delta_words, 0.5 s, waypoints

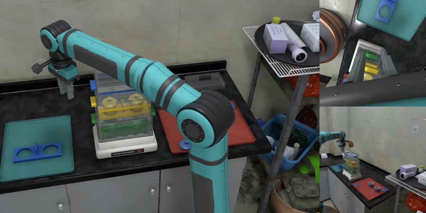R -301 857 1077, 0 100 0, -73 0 68, 32. Base. Camera 1893, 2 65 76, 100 -2 0

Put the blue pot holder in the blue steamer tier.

R left 121 down 129 near 11 ccw 35 B500500500
